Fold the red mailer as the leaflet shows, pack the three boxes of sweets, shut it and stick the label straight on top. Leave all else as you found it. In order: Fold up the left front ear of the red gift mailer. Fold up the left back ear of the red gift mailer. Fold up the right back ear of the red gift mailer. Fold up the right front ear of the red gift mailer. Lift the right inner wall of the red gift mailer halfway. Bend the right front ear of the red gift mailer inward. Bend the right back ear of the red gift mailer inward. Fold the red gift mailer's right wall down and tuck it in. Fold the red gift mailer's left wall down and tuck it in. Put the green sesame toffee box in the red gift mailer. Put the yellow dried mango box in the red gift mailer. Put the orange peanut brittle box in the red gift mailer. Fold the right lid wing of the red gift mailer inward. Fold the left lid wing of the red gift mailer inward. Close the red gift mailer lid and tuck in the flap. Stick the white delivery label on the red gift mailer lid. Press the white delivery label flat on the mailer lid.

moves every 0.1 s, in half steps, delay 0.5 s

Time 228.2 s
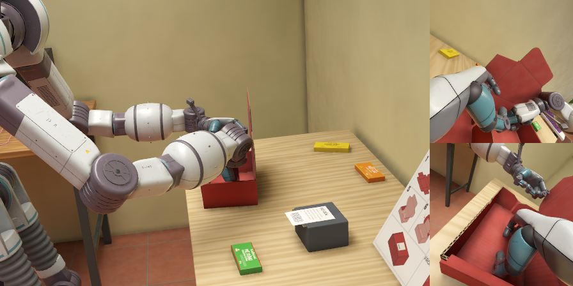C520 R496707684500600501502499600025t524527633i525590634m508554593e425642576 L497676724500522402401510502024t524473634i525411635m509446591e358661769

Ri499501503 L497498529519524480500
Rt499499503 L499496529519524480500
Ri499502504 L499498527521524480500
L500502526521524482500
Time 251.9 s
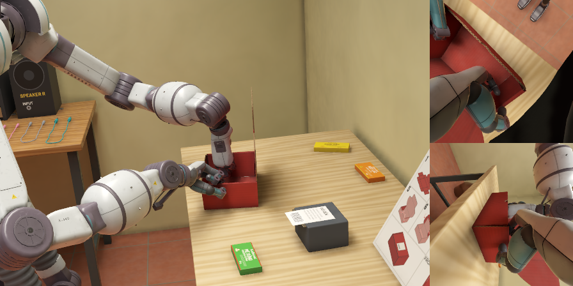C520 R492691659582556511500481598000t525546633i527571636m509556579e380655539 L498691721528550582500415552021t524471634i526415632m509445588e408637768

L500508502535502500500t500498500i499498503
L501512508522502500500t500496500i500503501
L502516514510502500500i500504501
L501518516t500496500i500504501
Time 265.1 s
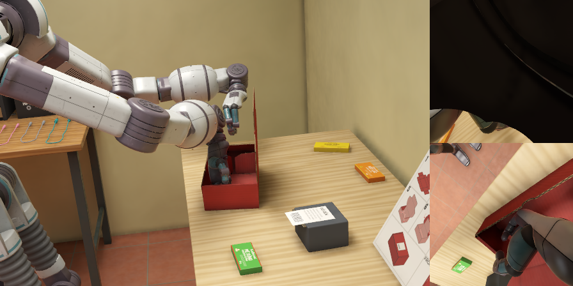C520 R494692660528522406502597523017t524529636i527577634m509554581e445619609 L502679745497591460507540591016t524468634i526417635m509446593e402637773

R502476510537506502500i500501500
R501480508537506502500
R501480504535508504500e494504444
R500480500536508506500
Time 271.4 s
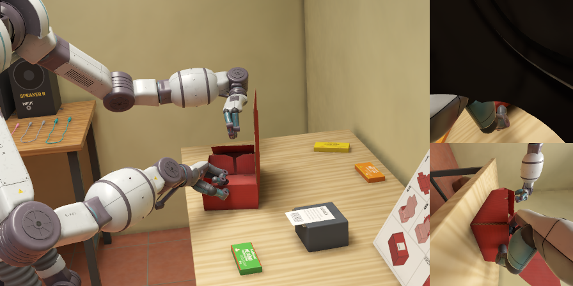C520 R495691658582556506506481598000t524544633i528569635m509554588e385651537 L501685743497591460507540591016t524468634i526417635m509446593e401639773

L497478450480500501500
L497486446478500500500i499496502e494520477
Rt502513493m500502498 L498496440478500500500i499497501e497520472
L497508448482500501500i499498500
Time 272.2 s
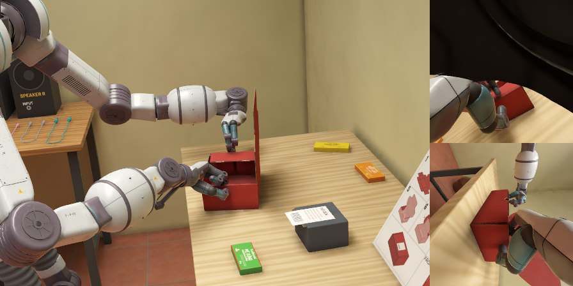C520 R495691657582556506506481598000t524544633i528569635m509554580e385651536 L499688724496582442506558581017t524468634i525415636m509446593e399647764

L500502498524500498500t500497499i500503499m500500497
L501500492530500499500m500501496
L499502492532500499500
L499502492532500499500i500502500m500500496
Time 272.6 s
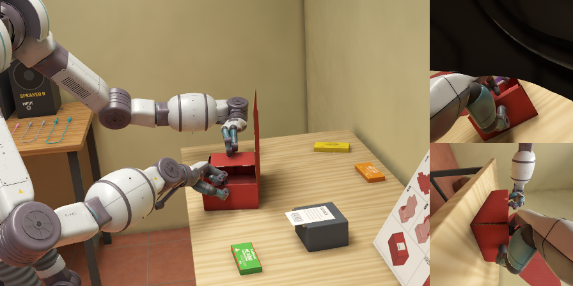C520 R495691658582556506506481598000t524544633i528569635m509556578e385651536 L499690718495577436505564577017t524468633i525415635m509446593e399650759

L498504490530500499500i500501500m500500496
L501502492530500499500m500500496
L501500494530500499500t500499500m500499497
L501496496530500497500i500500501m500499499
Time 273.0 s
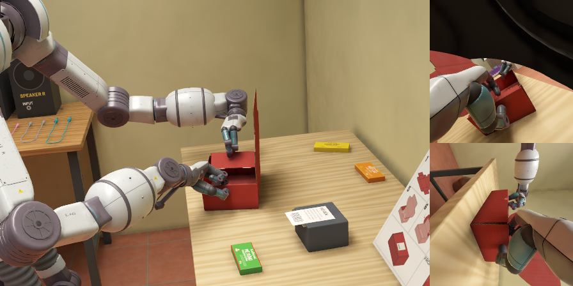C520 R495691658583556506506481598000t524544633i528569635m509556578e385651537 L499690719497587451506549587015t524466633i526417634m509446590e397649762

L500494498530500497500m500499501
L500494498530500499500m500500503
L501496496530500499500m500500503
L501502496530500495500t500501500m500500503
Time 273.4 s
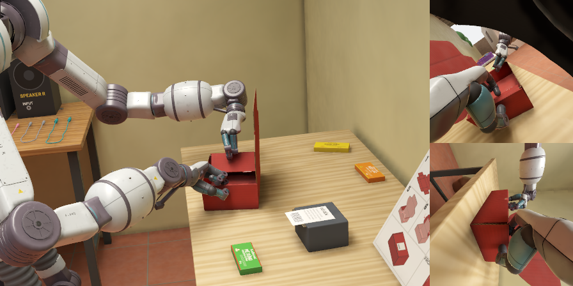C520 R495691658582556506506481598000t524544633i528569635m509556578e385651537 L499691718498596472506528596013t524466632i526417634m509446585e396648766

L500504498531502491500i500499500m500500503
L498506500531502491500
L500508500531502491500m500500502
L500510498531502489500m500500504
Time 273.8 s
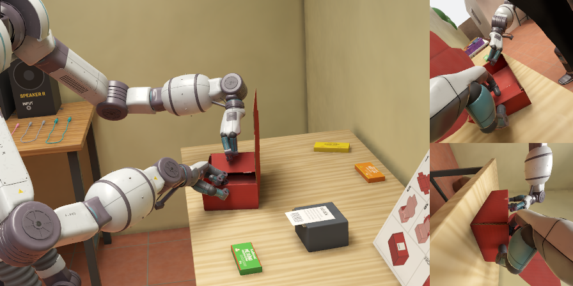C520 R495691658583556506506481598000t524544633i528569635m509556578e385651537 L499690718500600495507505600014t524466633i526417635m509446586e397645769

L500508498529502489500t500499501i500499501
L498506500529502491500t500499500i500501500m500500502
L500506502531502491500t500497499i500503499m500500498
L500506502531504491500i500503499m500500496
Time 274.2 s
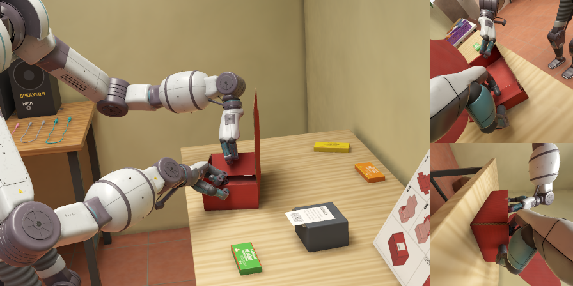C520 R495691658583556506506481598000t524544633i528569635m509556578e385651537 L499691719506598518507482598015t524467633i526416635m509446589e398643771

R500500500 L500506502529504491500
L500504502531506491500t501500500i500501500m500501499
L498506502533506492500t500502501i500499501m500500502
L498510502533506492500t500503500i499498502m500500504
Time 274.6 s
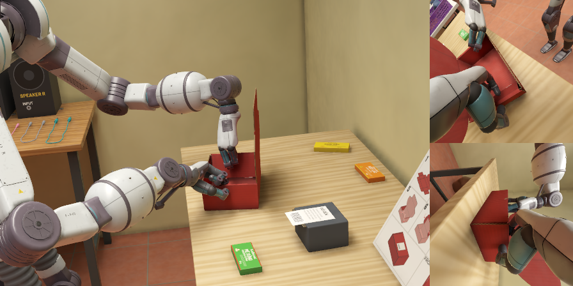C520 R495691658583556506506481598000t524544633i528569635m509556578e385651537 L499692719514591539506460591015t524466633i526416635m509446593e399642771

L499510504533506492500t500498499
L499510506531506493500t500494497i500500502m500499500
L500508510527506493500i500502502m500500496
L500508510527506493500t500491496
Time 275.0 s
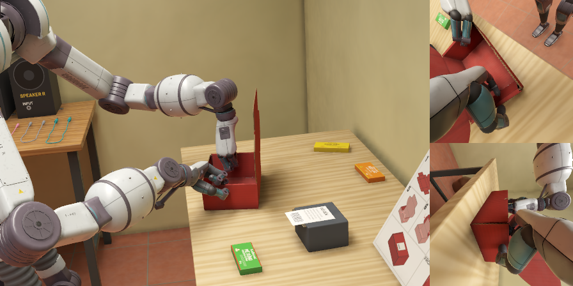C520 R495691658583556506506481598000t524544633i528569635m509556578e385652537 L500693720522579558506440580015t524467633i526417633m509446590e401641771

L500508512528506495500t499490495i500503503m500500496
L500508512t500489495m500500496
L500508514510500498500t500489496i500504503m500500496
L500508514506500499500t500488496m500500496
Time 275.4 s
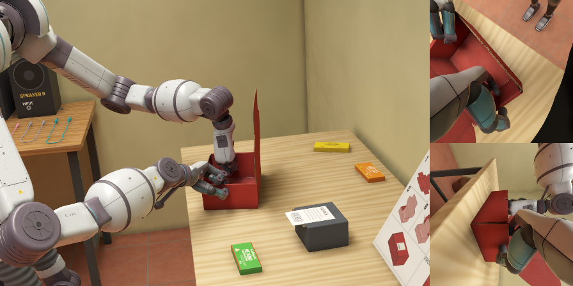C520 R495691658583556506506481598000t524544633i528569635m509556578e385652537 L500692720529563572504424565020t525471636i526416631m509445592e404640768

Li500505502
Lt500487495i500506501
hold
Lt501486495i501507501m500500498
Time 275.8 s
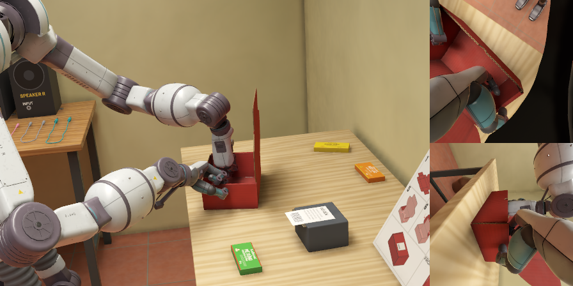C520 R494691659583556506506481598000t524545633i528570635m509556578e385652537 L500692720533553578504417555020t525471635i526416631m509445586e406640767

hold
Rt502511495i503485492 L500508514502500502500
L502506512492502503500t500490496i500504502m500500502
L504502510483502505500t500498498i499498503m500500507
L506498509479500508500t500503500i499494503m500501509
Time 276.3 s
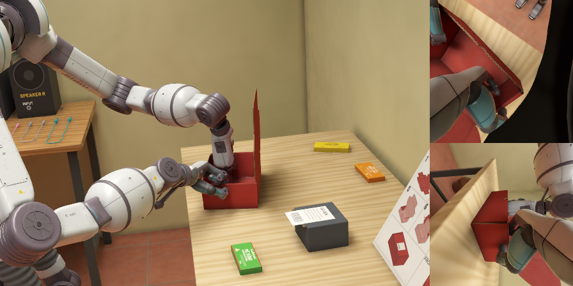C520 R494691659583556506506481598000t525545633i527570635m509556578e385652537 L500692721533553578503416555020t524471635i526416631m509445583e406640767

R499506494498500500500i495485490 L505498507479500508500t500505500i499493502m500499508
L505498503486500502500t500506501i499493503m500500505
L502502502492500501500t500501499i499497502
L502508502489498504500t500501499i499496502
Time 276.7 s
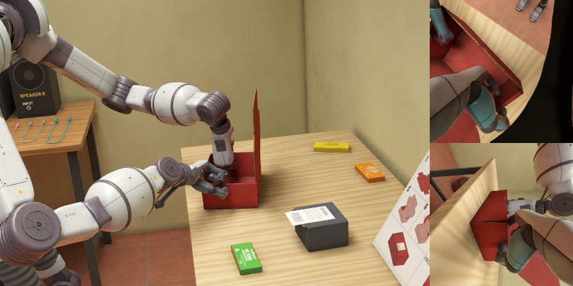C520 R495690658583556506507480598000t527546633i535570636m509556578e385652537 L500692721532557575505419559019t524470635i526416632m509445583e405640767

L503516504481496507500t500498499i500500501
L501524504481496505500t500497499i500502499m500500499
L501526504485498505500t501495499i501505498m500500497
L499518504m500501496
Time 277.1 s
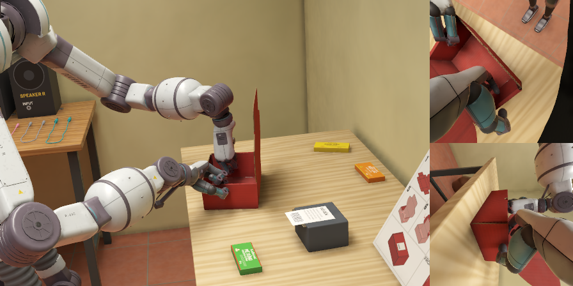C520 R495691658583556505507481598000t524546633i529570636m509556578e385652537 L500691721530567567507428569028t524475635i525409635m509446592e403640770

Lm500500496
Lt500503501i500499502m500500503
hold
Li499499503
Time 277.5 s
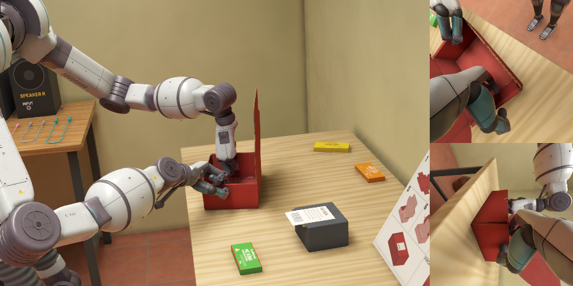C520 R495691658583556505507481598000t523545633i528570635m509556578e385652537 L501695720526576560508437577025t524473633i525409634m509446592e402640770

hold
Rt504511495i502485491
hold
hold
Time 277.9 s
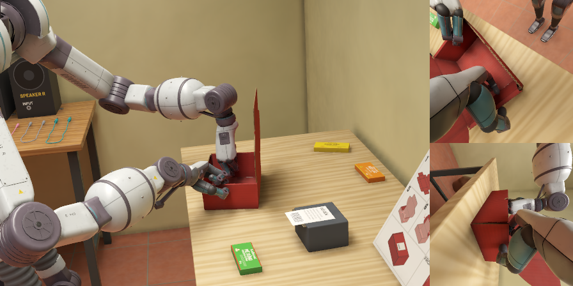C520 R495691658583556505507481598000t523545633i528570636m509556578e385652537 L501696720525578558509439579023t525472633i525411634m509446591e401641770

Ri495485490 L501506504
L501506504502500500500t500498500
L501504506511502496500t500499500i500501500
Rt505512494i502486491 L501500508521504494500t500496499i501504499m500500498
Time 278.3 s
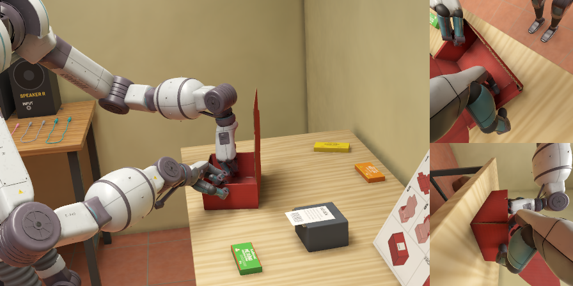C520 R495691658583556505507481598000t526545633i534569636m509556578e385652537 L500696720525578558509439579025t524473634i525410635m509446593e401641770

L502500510527504493500m500500497
L502500512529504491500m500500497
L500502512529506491500m500500497
R501500494 L498504513527506493500
